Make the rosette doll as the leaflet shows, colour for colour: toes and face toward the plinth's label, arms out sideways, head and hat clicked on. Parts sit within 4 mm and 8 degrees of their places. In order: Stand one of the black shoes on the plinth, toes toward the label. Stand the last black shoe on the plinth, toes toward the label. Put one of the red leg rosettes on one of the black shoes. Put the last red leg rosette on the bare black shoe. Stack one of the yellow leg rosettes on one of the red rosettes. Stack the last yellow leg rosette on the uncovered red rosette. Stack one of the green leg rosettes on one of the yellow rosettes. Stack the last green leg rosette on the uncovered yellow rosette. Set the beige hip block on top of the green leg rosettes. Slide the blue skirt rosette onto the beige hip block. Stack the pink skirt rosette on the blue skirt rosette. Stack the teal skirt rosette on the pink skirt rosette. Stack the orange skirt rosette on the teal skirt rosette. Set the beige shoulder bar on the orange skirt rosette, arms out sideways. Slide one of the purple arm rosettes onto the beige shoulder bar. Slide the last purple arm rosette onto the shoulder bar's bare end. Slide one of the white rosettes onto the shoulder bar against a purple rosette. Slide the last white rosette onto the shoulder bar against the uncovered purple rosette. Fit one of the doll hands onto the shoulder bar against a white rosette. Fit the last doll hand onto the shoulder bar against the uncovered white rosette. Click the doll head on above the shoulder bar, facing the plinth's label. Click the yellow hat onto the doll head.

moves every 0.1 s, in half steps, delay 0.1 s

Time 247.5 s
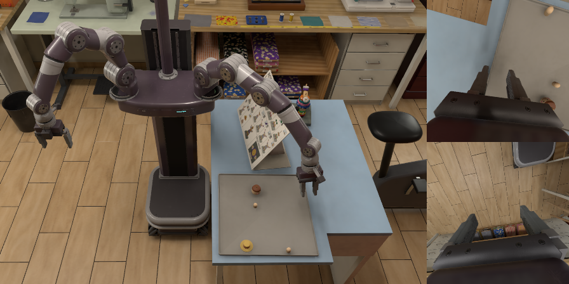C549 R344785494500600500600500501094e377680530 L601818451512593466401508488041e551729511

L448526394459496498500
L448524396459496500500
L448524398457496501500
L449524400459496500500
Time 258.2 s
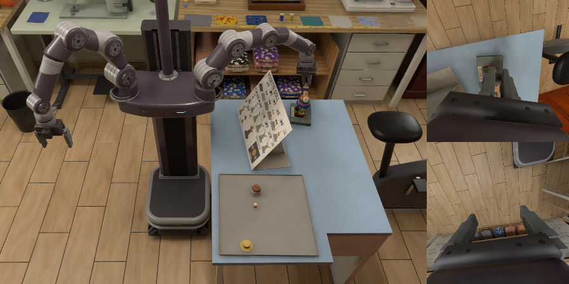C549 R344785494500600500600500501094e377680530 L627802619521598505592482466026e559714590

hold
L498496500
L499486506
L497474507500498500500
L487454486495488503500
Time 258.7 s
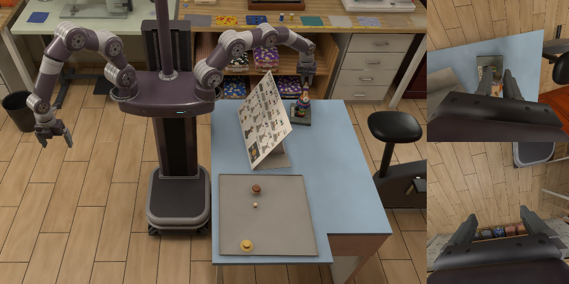C549 R344785494500600500600500501094e377680530 L627801620521598505592482466026e558713590

L471440459489478506503
L457438431487472507500
L449446410486468509500
L447452401484464511500
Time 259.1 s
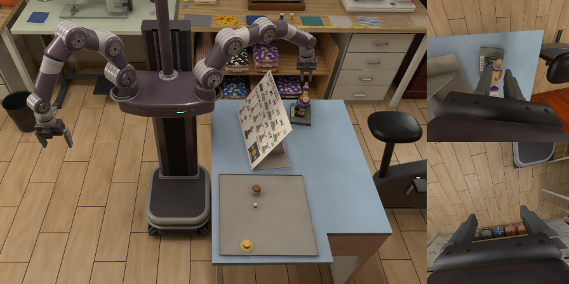C549 R344785494500600500600500501094e377680530 L621790610518598501597483483029e553701584

Re500498500 L446458399482462514500e471440457
L444460397483464516500e469444457
Re498500498 L444462397485464515500e471444459
Re500502500 L446464397487462515503e469450457
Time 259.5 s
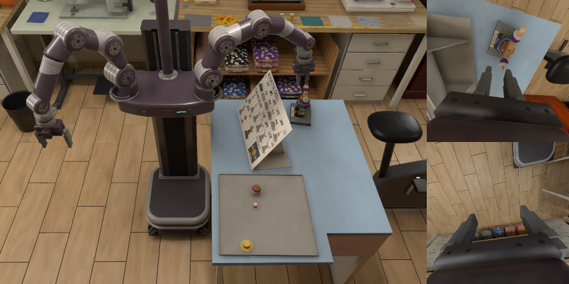C549 R344785494500600500600500501094e377680530 L610781589510599494599491510029e546689574

L446464397487462515500
L446466397489464515500
L446468397489464515500
L448470394491462514500
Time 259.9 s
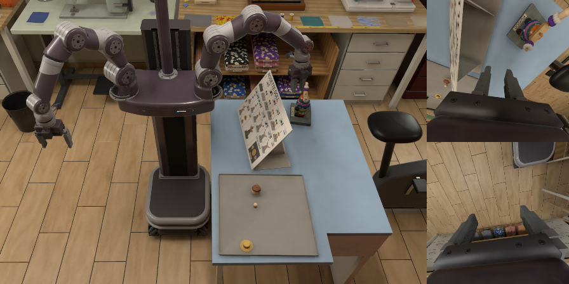C549 R344785494500600500600500501094e377680530 L599774568503599489593501536032e538681566

L448474394491462514503
L447476392493462514500
L447478392493462514500
L449484392493460514500
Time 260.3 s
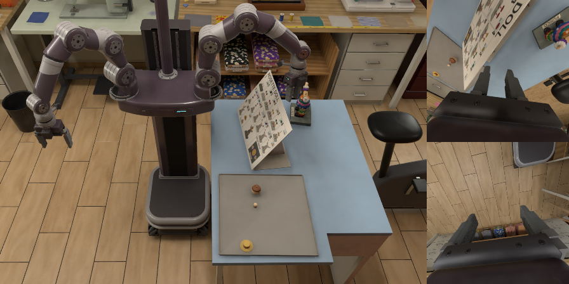C549 R344785494500600500600500501094e377680530 L588769544498599484577512562035e530676558

L449492392495460513500
L452506394497462515500
L450518394499464516503
L453532399499464516500
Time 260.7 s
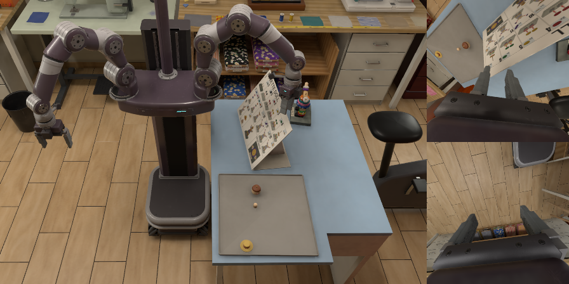C549 R344785494500600500600500501094e377680530 L579769525494598482558518579036e527675551

L453544401501464516500
L456554407504468518500
L459564410506470517500
L463572420507472515500
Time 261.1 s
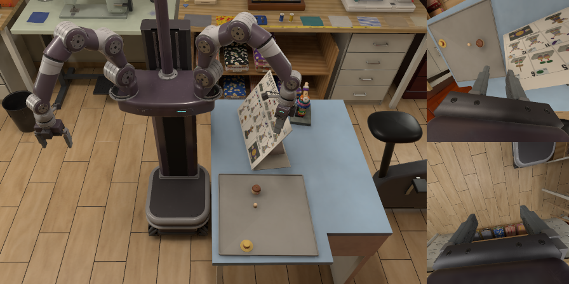C549 R344785494500600500600500501094e377680530 L570779505487598483535521591038e532680540

L464578424507472513503
L465582428507474513500
L465584430509474514500
L467586431509474514500
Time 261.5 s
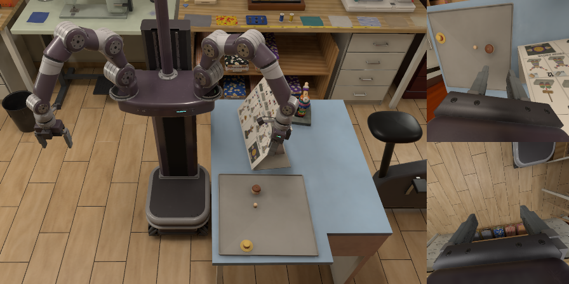C549 R344785494500600500600500501094e377680530 L562797487479597487513516598041e538692526

L467586431509476513500
L467586431510476510500
L465586430510476510500
L467582431510476510500
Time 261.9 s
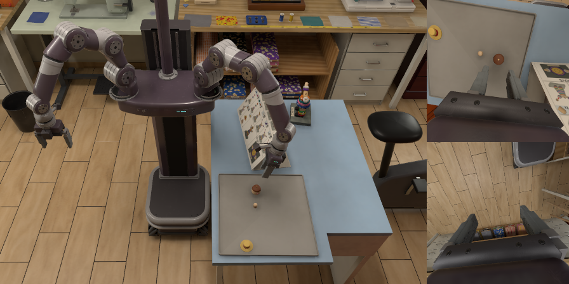C549 R344785494500600500600500501094e377680530 L556813474473596491497508600041e542708512

L468578433508478511500
L472568442507484507500
L476554454503488504500
L483536467500494502500
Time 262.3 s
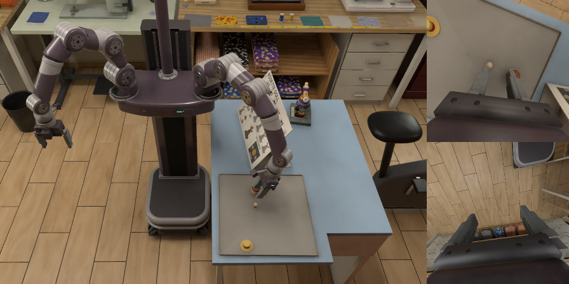C549 R344785493500600500600500501094e377680530 L550828461468595495483500599041e541724502

L489520478
hold
L498502498
hold
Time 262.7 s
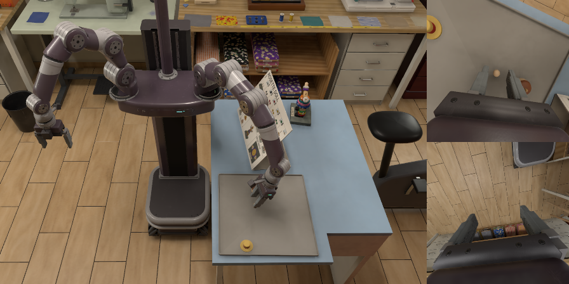C549 R344785494500600500600500501094e377680530 L548832457467594494482500598041e541728500

L498500500500498500500
hold
hold
L500498502
